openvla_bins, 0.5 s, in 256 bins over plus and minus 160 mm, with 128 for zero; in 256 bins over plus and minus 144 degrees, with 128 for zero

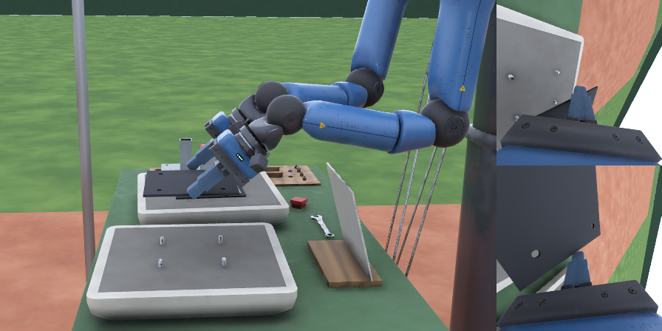R -120 -3 1479, -77 63 11, -64 -73 -25, 0. L -101 47 1277, -77 63 8, -63 -74 -25, 0. Base. Camera 587, 1 -97 -25

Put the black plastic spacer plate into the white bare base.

128 128 128 128 128 128 1 128 128 128 128 128 128 0 132 143 128
